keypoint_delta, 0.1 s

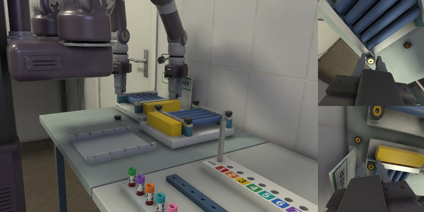R 73 255 1158, 0 100 0, -60 0 -80, 33. L -156 254 1210, 1 100 0, -28 0 -96, 33. Base. Camera 339, 1 25 97, 100 -3 0

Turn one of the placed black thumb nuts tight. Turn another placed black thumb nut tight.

R500500500476500510525500490 L500500500526500499473500500 B500500500
